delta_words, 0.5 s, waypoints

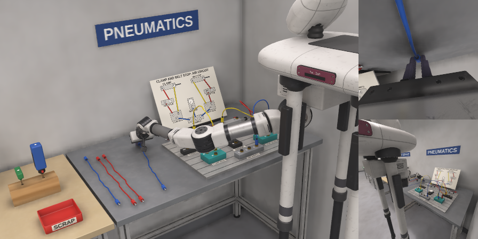R -264 869 1779, -29 70 65, -92 -1 -39, 14. Base. Camera 892, -2 39 92, 100 6 0

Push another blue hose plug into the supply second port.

R up 14 close 14 B500500500
